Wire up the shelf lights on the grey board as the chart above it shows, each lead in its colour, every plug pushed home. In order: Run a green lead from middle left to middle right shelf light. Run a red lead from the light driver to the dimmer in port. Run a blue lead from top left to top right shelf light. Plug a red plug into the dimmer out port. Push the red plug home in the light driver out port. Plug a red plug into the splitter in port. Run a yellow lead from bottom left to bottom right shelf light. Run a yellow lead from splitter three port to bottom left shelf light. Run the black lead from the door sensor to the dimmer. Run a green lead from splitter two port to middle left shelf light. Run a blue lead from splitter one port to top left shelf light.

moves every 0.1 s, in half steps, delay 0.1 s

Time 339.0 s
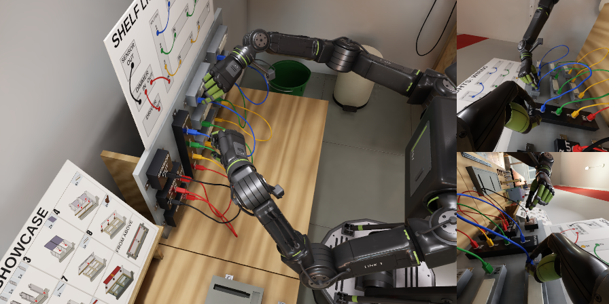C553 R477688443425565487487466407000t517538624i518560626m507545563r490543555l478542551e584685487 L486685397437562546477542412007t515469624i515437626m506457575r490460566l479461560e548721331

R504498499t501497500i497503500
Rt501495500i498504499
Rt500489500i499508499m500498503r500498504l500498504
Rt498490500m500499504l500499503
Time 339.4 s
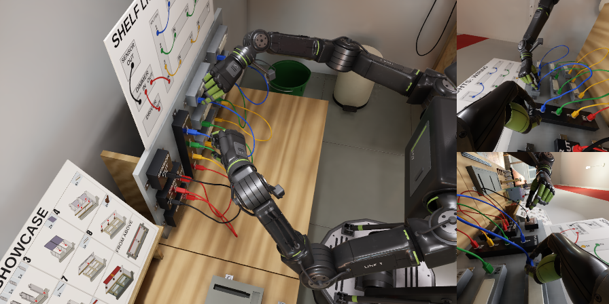C553 R477688443425565487487466407005t518534624i515563625m507545563r490543555l478542551e584685487 L486685397437562546477542412007t515469624i515437626m506457575r490460566l479461560e548721331

Rt498494501i500503500m500500506r500498507l501498506
R506496499m500500506r500499504l501499503
R510494500m499501504l500500502
R516488501t499500500m499500502r500500502l500500502
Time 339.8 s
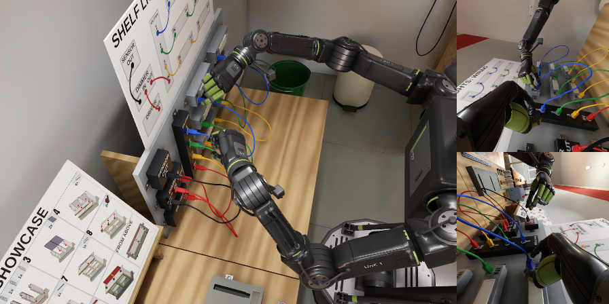C553 R478688443425565487487466407015t516526625i515568625m507544570r490541562l479539556e585685488 L486685396437562546477542412007t515469624i515437626m506457575r490460566l479461560e548721331

R528480500m500500502r500500502e515488521 L504496499500498500500
R543476499502502500500t499504500i500495500m500499504r500499504l501499503e529482535 L509496497
R559476495508508503500 L522492491500494500500
R574482492512514502500t500501500i500499500 L537486484500488500500
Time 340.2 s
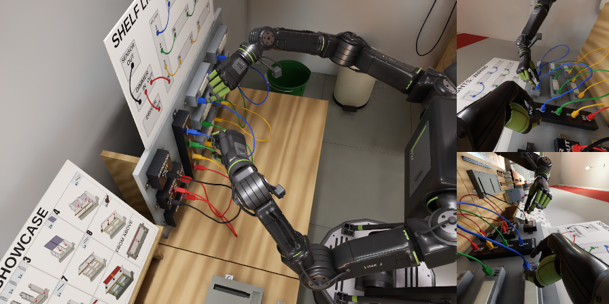C553 R485684443425565490485468406012t515528625i515566625m506544573r490540565l479539559e592682496 L487685396436562545478542412007t515469624i515437626m506457575r490460566l479461560e549722330

R589490488518518503500t501509498i501492498m500500499r500500499 L552480478500482502500
R599498488522522503500t500501500i500499500m500500501r500501500 L561478471498478500500
R601502490520526501500t501510498i501490498m500500499r500501499l500501499 L564482466496478499500
R596506497518526499500t501511497i502489497m500500498r500500498l500500498e557448521 L559490461496478499500t500505500i500495500
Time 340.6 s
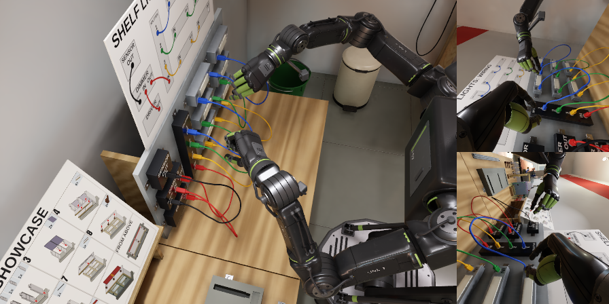C553 R504683442423563511471481406004t515533624i516561625m506543574r490540566l479539559e607670507 L499681390430563535491541409007t515469624i515437626m506457575r490460566l479461560e551724324

R589516514515528494500t501507498i501493498m500500498r500500498l500500499 L546508451492476497500
R584524532509530491500t499494501i499506501m500500501r500499500 L535524443488474496500
R580530545506530489500t499486502i498514502r500500502l500500502 L529534436486474496500
R577534553504530486500t499487502i498513502 L523540431485474495500e524514453
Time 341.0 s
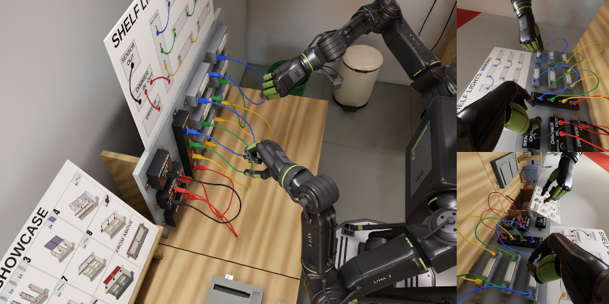C553 R524687448430563533451491413000t516537623i516557624m506543573r490540565l479539558e618666512 L508684378426565517509535407014t515474624i515433626m506457575r490460566l479461560e554726314

R571538552504532486500 L521544432485476494500
R565546551506534487500 L518546436485476494500
R557554552506534487500 L516546440483478493500
R550560553506534489500e519510509 L513546445485480492500
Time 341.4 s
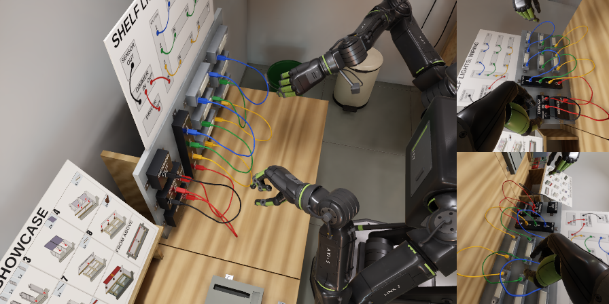C553 R539697461445566551431499427014t515526624i515567625m506544574r490540566l478539560e626668516 L513695363428569496528523407014t515474624i515433626m506457575r490460566l479461560e561729304

R547562550506534491500 L510546449485482492500
R541558545506530491500 L510544453487484492500
R531544533505524493500 L508532465491488494500
R521526522503516494500 L505518479492492497500
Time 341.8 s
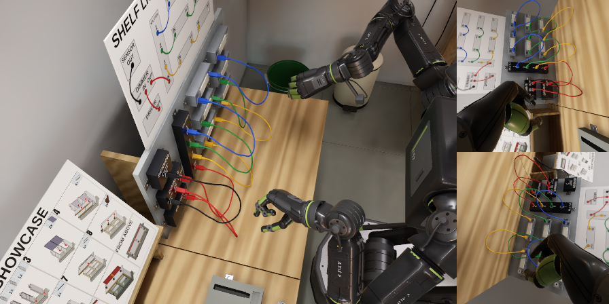C553 R549710472464567564416507446014t515526624i515567625m506544574r490540566l478539560e629672518 L515705351434572480541512409014t515474624i515433626m506457575r490460566l479461560e567731296

R511512510 L504508490
L503502496498498498500
hold
L502496500
